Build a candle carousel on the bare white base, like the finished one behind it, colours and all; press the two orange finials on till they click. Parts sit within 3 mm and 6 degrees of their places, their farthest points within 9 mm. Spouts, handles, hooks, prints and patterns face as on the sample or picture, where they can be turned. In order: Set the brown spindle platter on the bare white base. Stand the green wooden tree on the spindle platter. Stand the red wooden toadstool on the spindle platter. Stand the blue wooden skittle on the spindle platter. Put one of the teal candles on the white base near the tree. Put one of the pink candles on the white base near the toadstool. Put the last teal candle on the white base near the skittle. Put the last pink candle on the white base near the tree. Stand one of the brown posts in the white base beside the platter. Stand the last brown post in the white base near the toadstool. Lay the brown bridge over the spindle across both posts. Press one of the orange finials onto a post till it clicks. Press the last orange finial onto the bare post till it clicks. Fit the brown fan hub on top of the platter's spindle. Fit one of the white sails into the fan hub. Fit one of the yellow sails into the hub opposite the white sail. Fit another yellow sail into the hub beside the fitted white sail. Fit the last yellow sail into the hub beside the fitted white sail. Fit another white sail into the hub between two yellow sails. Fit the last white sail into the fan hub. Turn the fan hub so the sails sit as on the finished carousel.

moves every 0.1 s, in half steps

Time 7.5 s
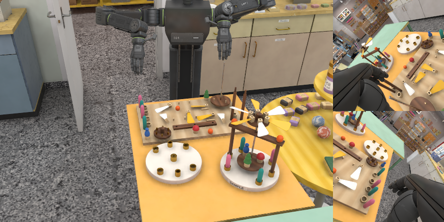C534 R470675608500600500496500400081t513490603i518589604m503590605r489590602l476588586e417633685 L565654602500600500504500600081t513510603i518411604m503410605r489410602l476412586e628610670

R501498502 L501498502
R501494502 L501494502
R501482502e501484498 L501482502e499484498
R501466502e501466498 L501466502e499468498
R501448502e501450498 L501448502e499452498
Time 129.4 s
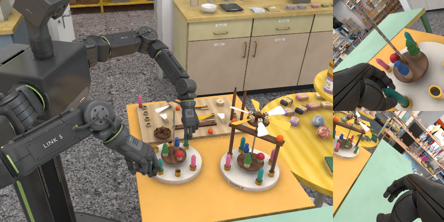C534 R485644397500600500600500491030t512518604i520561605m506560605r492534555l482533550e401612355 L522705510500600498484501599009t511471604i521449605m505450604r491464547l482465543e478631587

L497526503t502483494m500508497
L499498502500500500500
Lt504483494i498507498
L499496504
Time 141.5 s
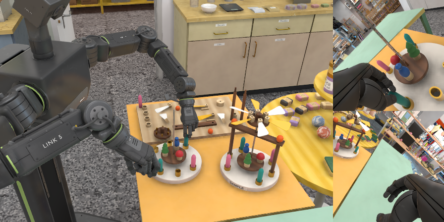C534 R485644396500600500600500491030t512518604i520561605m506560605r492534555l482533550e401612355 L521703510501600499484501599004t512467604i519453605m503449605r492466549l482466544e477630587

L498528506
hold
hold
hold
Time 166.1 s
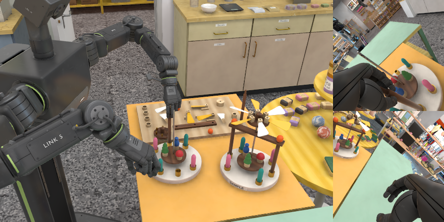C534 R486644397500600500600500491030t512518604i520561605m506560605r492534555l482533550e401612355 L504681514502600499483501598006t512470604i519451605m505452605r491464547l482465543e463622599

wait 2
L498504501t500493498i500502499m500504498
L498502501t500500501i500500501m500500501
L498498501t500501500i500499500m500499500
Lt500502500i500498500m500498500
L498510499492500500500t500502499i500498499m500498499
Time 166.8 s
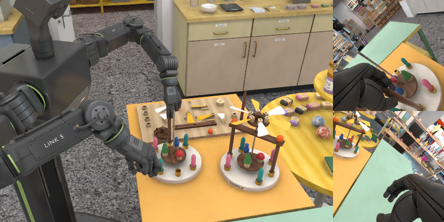C534 R486644397500600500600500491030t512518604i520561605m506560605r492534555l482533550e401612355 L504681514502600499483501598010t512473604i520449605m505450605r491464547l482465543e463622599

L497524495484500498500t500503500i500497500m500497500
L496538493476500498500t500508500i500491501m500490501r500501503l500501503
L496542493474500497500t501513500i500487501m500486501
L497540495478500498500r500502506l501503504
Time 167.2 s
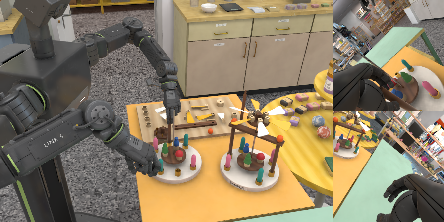C534 R486644397500600500600500491030t512518604i520561605m506560605r492534555l482533550e401612355 L504687512503599487483514598030t512482604i520439606m505439606r491465550l481466545e461624600

L499534498t501506500r500500503l500501503
L499530498r500500503
L499528498r500500502l500500502
L498528499
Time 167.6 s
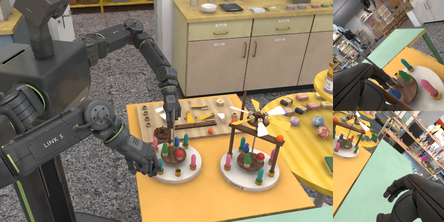C534 R486643397500600500600500491030t512518604i520561605m506560605r492534555l482533550e401612355 L504691512503598483483518597038t513486604i520435606m505435606r491466553l481467548e462626600

L498532501r500500502
L499534502l501500501
L500534500r500500501l501500501
hold
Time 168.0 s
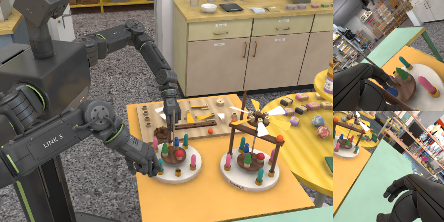C534 R485644397500600500600500491030t512518604i520561605m506560605r492534555l482533550e401612355 L504694512504598483483518597038t513486604i520435606m505435606r491466555l482467549e463627599

L498520501r500501501
hold
hold
hold
L497502503
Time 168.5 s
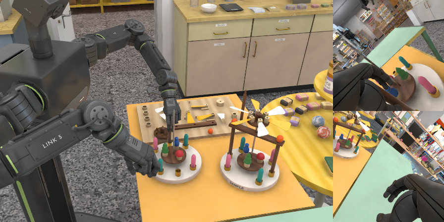C534 R485644396500600500600500491030t512518604i520561605m506560605r492534555l482533550e402612355 L504694512504598483483517597038t513486604i520435606m505435606r491466556l482467550e463627599

L497484503
L498462501
L498442499
L496428501
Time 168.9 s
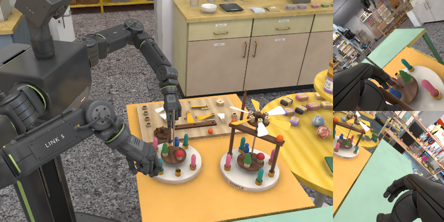C534 R486644397500600500600500491030t512518604i520561605m506560605r492534555l482533550e402612355 L504689512503598483483517597038t513486604i520435606m505435606r491466556l482467550e462626600

L496426501
L496426499
L500428500500498500500
L507430504500496500500
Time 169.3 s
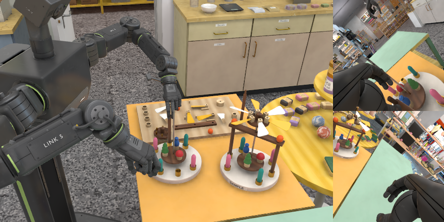C534 R486644397500600500600500491030t512518604i520561605m506560605r492534555l482533550e401612355 L504677512503598483483517597038t513486604i520435606m505435606r491466556l482467550e459624601

L520436512500492500500
L546452527502478501500
L576470541506462502500
L599484554505448504500
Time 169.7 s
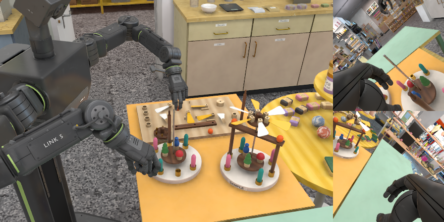C534 R486644397500600500600500491030t512518604i520561605m506560605r492534555l482533550e401612355 L512670516505599485470516594038t513486604i520435606m505435606r491466556l482467550e458622602

Re502502501 L614492562507442504500e517488492
L621496566505442504500e522488487
L625498567505444504500e532486482
L625498567505444504500
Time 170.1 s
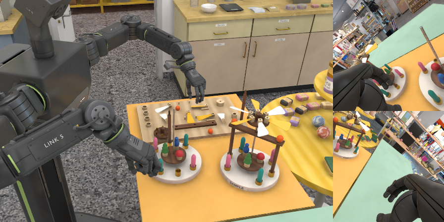C534 R486644397500600500600500491030t512518604i520561605m506560605r492534555l482533550e401612355 L532669527505599490442512580038t513486604i520435606m505435606r491466556l482467550e461621600

L624498569507444504500
L626498570507444504500
L627498568507444504500
L627498568506444502500
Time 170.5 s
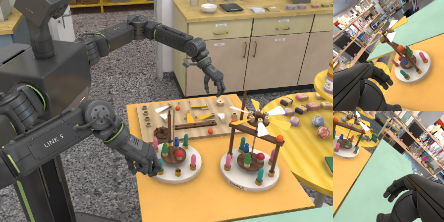C534 R486644397500600500600500491030t512518604i520561605m506560605r492534555l482533550e401612355 L552669538504600494420507559038t513486604i520435606m505435606r491466556l482467550e468619595

L627498568506444502500e562486447
L625500567505444504500e569486436
L625498567505442504500e574490425
L625498567505440504500e578496411
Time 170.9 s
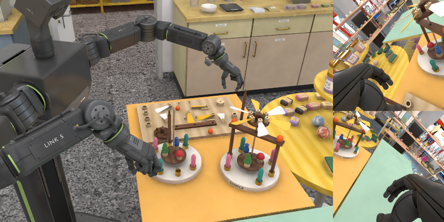C534 R486643397500600500600500491030t512518604i520561605m506560605r492534555l482533550e401612355 L573669549502600498405503532038t513486604i520435606m505435606r491466556l482467550e479617586

L617502563505442504500e582506398
L594512551503452503500e568510403
L565518534504466501500e556518418
L536516520502480501500
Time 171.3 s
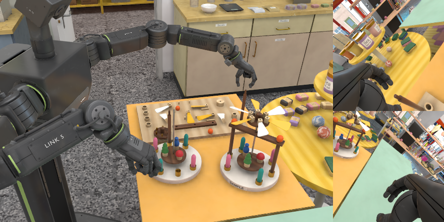C534 R486644397500600500600500491030t512518604i520561605m506560605r492534555l482533550e401612355 L588671556500600499400500507038t513486604i520435606m505435606r491466556l482467550e490618572

L516510511502490499500
hold
hold
hold
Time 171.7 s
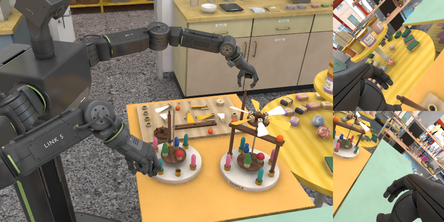C534 R486644397500600500600500491030t512518604i520561605m506560605r492534555l482533550e401612355 L589672557500600500400500505038t513486604i520435606m505435606r491466556l482467550e492619569

hold
L498512499t500495500i500506500m500506500
L496524499502500501500
L496534499
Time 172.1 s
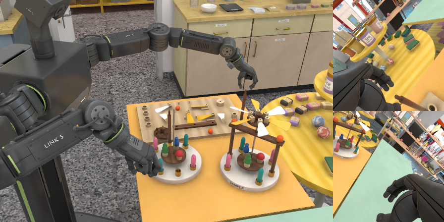C534 R486644397500600500600500491030t512518604i520561605m506560605r492534555l482533550e401612355 L589674557500600500400500505029t513482604i520440606m505440606r491466556l482467550e492620568

L496538499t500496499m500502499
L498538499t501489498i499506499m500506498r500500498l500500499
L498536499t500499500i500501500m500501500r501500500l500500501
L496536499i500499500m500499501
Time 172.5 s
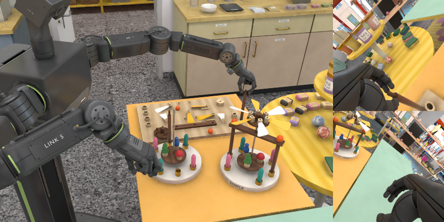C534 R486644397500600500600500491030t512518604i520561605m506560605r492534555l482533550e401612355 L589681557500600501400500505020t513476604i520444605m505444605r492467555l482467550e492623567

L496532499r500500501l500500501
L496522501
hold
hold
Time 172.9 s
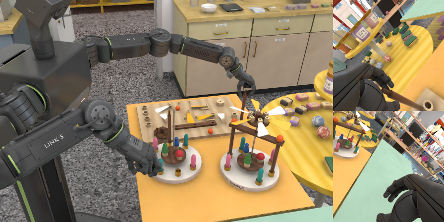C534 R486644397500600500600500491030t512518604i520561605m506560605r492534555l482533550e401612355 L589684557500600501400500505026t513480604i520441605m505441606r492467556l482467550e493626566

L496500499
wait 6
Lt500495500i500505500m500506500
L496500501
Li500506500m500506500
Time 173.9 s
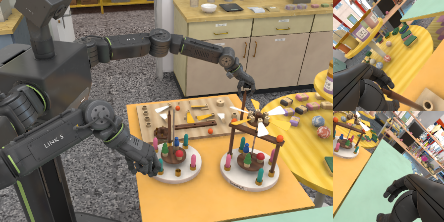C534 R486644397500600500600500491030t512518604i520561605m506560605r492534555l482533550e401612355 L589684557500600501400500505019t513477604i520445606m505445606r492467556l482467550e493626566

Lt500496501i500506500m500506500
L496502499t500497501i500506500m500506500
Lt500496500i500506500
Li500502499m500502499
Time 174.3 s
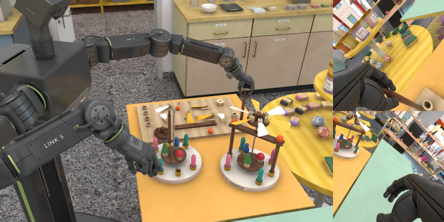C534 R486644397500600500600500491030t512518604i520561605m506560605r492534555l482533550e401612355 L589685557500600501400500505010t513473605i520451606m505452606r492467556l482467550e493626566

Lt500492497i499503498m500503498r500500499l500500499
Lt501487496i499505498m499505497r500500497l501500498
Lt501484494i499507497m499507496
Lm499507497l501500498
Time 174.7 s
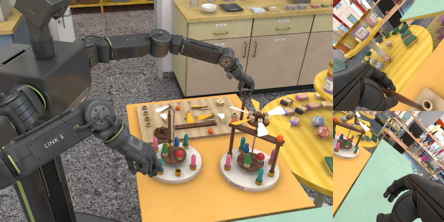C534 R486644397500600500600500491030t512518604i520561605m506560605r492534555l482533550e401612355 L589685557500600501400500505006t513471604i520451605m505453605r492467553l482467549e493626566

Li498508497r500500498l501500498
L496488501t501490497m500505498r500500498
L496470501t501492498i498507498m500504499r500500498l500500498
L488454492r500500498l500500498
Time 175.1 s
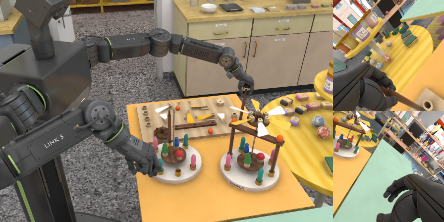C534 R486644397500600500600500491030t512518604i520561605m506560605r492534555l482533550e401612355 L589684557500600501400500505006t513471604i520451605m505453605r492467551l483467547e492625567

L473446478501504498500t501491497r500500498
L451444458501508498500i499506498m500503498r500500498l500500498e474454549
L426448436500514500500e461450560
L408452419498516499500t501488496i499507497m500504498r500499498l500499498e456454561
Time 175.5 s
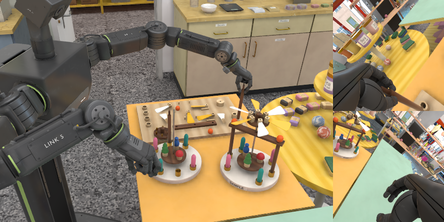C534 R486644397500600500600500491030t512518604i520561605m506560605r492534555l482533550e401612355 L583675552501600501400501508006t513471604i520451605m505453605r492467549l482467544e488618574

L398456410498518499500t501487496i498508497e459460553
L393458404498518499500t501486495m500505498
L393460404499520502500r500499499l500499499
L393460404499520502500i498509497
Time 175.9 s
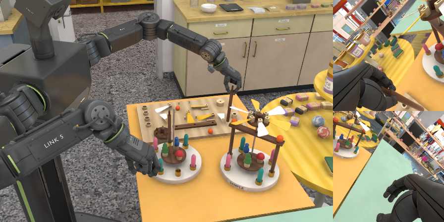C534 R486644397500600500600500491030t512518604i520561605m506560605r492534555l482533550e401612355 L567669537502600501402502518005t512470604i520451605m505453605r492466548l482466543e481613583

L394462403498520501500
L394464403498522499500
L393468400498522499500r499499500
L394470401500522500500e502482494
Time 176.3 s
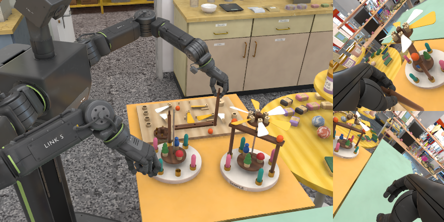C534 R486644397500600500600500491030t512518604i520561605m506560605r492534555l482533550e401612355 L551663522503600500404502529005t512470604i519451605m505453605r492465547l482465543e478611586

L395474399500522500500e508478488
L398480395499522502500e517476476
L402490390498524501500e527480464
L409502386498524501500e537482450
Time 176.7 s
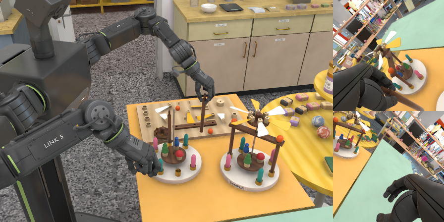C534 R486644397500600500600500491030t512518604i520561605m506560605r492534555l482533550e401612355 L535660505503600500408503540005t512470604i519451605m505453605r491465547l482465542e480608583

L416514382498522499500
L426526378498522499500
L434536376498520499500
L446544388498518499500
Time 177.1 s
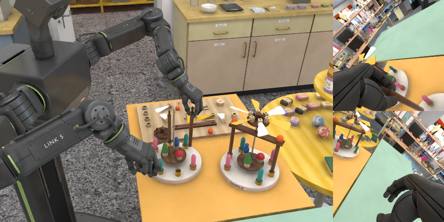C534 R486644397500600500600500491030t512518604i520561605m506560605r492534555l482533550e401612355 L523663486503600499414503551005t512470604i519451605m505453605r491465547l482465542e488606572

L455548407498516499500e544512417
L468552435
L479550463
L488542482t501490497m501504499r500499500
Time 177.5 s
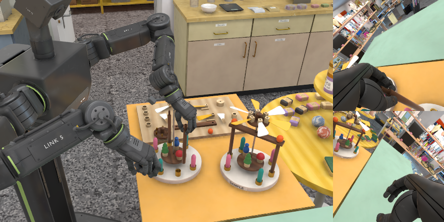C534 R486644396500600500600500491030t512518604i520561605m506560605r492534555l482533550e401612355 L517671473503600499417504556005t512470604i519451605m505453605r491465547l482465542e494609561

L493526494499502502500t500492498i499508497m501503499
hold
Lt500491497
Lt501490497i499506498
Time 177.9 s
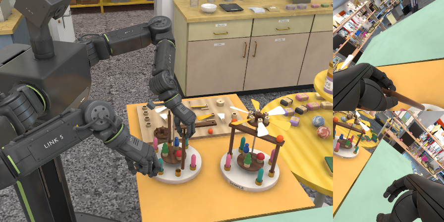C534 R486644397500600500600500491030t512518604i520561605m506560605r492534555l482533550e401612355 L516675472503600498418503557006t512471605i520452605m506453605r491464547l482465542e495611559

hold
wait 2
L499500504
L501500504
hold
